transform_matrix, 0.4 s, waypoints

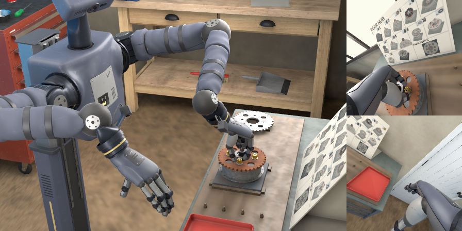R 469 -397 1105, 0 0 -100, 100 0 0, 96, tips 15 -12 123, 21 106 124, 4 106 125, -13 107 122, -28 104 102. L 553 40 973, 0 0 -100, -79 -62 0, 8, tips 15 -31 124, 15 -63 125, 7 -45 65, -10 -41 59, -22 -41 53. Base. Camera 939 -1207 1826, -38 79 -48, 91 42 -4
right matrix: -0.001 1.000 -0.001 0.469 1.000 0.001 0.002 -0.397 0.002 -0.001 -1.000 1.105; gripper: 0.096; thumb: 0.015 -0.012 0.123; index: 0.021 0.106 0.124; middle: 0.004 0.106 0.125; ring: -0.013 0.107 0.122; little: -0.028 0.104 0.102
left matrix: 0.619 -0.785 -0.003 0.553 -0.785 -0.619 0.001 0.040 -0.002 0.002 -1.000 0.973; gripper: 0.008; thumb: 0.015 -0.031 0.124; index: 0.015 -0.063 0.125; middle: 0.007 -0.045 0.065; ring: -0.010 -0.041 0.059; little: -0.022 -0.041 0.053
base: 0.000 0.000 0.000

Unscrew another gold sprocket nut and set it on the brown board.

right matrix: -0.001 1.000 -0.001 0.469 1.000 0.001 0.001 -0.396 0.001 -0.001 -1.000 1.106
left matrix: -0.147 -0.989 -0.002 0.553 -0.989 0.147 0.000 0.040 0.000 0.002 -1.000 0.973; gripper: 0.009; thumb: 0.015 -0.030 0.124; index: 0.015 -0.064 0.125; middle: 0.007 -0.044 0.072; ring: -0.010 -0.040 0.065; little: -0.021 -0.039 0.058
